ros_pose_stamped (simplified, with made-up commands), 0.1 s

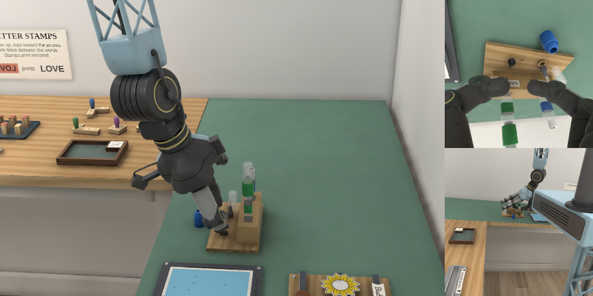R 632 96 57, 40 19 -90, -6 98 18, 22, tips 0 -24 158, 30 124 158, 0 21 160, -30 124 158. Camera 572 -835 630, 7 90 -43, 100 -9 -3
pose: {position: {x: 0.6317, y: 0.0956, z: 0.0568}, orientation: {x: -0.009, y: 0.974, z: 0.095, w: 0.206}}
gripper: {position: 0.0218}
thumb: {thumb_x: 0.0000, thumb_y: -0.0241, thumb_z: 0.1579}
index: {index_x: 0.0303, index_y: 0.1240, index_z: 0.1577}
middle: {middle_x: 0.0000, middle_y: 0.0211, middle_z: 0.1595}
ring: {ring_x: -0.0303, ring_y: 0.1240, ring_z: 0.1577}

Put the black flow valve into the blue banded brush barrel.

pose: {position: {x: 0.6322, y: 0.0947, z: 0.0547}, orientation: {x: -0.009, y: 0.974, z: 0.095, w: 0.206}}
gripper: {position: 0.0219}
thumb: {thumb_x: 0.0000, thumb_y: -0.0239, thumb_z: 0.1580}
index: {index_x: 0.0303, index_y: 0.1247, index_z: 0.1573}
middle: {middle_x: 0.0000, middle_y: 0.0214, middle_z: 0.1597}
ring: {ring_x: -0.0303, ring_y: 0.1247, ring_z: 0.1573}
